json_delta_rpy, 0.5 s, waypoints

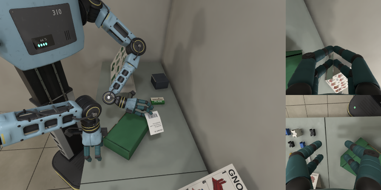R 406 -125 959, 9 -11 -99, -63 76 -14, 50, tips 19 -33 131, 19 33 131, -19 33 131, -19 -33 131. L 474 191 967, 88 43 -21, 28 -9 96, 0, tips 18 6 131, 19 -7 131, -19 -7 131, -19 6 131. Base. Camera 684 -289 1524, -36 66 -66, 84 54 8

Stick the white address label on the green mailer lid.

{"right": {"position": {"x": 0.1, "y": -0.4, "z": 0.4}, "thumb": {"thumb_x": 0.0, "thumb_y": -0.5, "thumb_z": -0.5}, "index": {"index_x": 0.0, "index_y": 0.4, "index_z": 0.0}, "middle": {"middle_x": 0.0, "middle_y": 0.4, "middle_z": 0.0}, "ring": {"ring_x": 0.0, "ring_y": -0.4, "ring_z": 0.0}}, "left": {"position": {"x": 15.4, "y": -154.7, "z": 21.7}, "rotation": {"roll": -0.3, "pitch": 0.5, "yaw": -2.7}, "thumb": {"thumb_x": 0.0, "thumb_y": -2.3, "thumb_z": -1.0}, "index": {"index_x": 0.0, "index_y": 4.1, "index_z": -1.8}, "middle": {"middle_x": 0.0, "middle_y": 4.4, "middle_z": -2.0}, "ring": {"ring_x": 0.0, "ring_y": -3.1, "ring_z": -1.4}}}
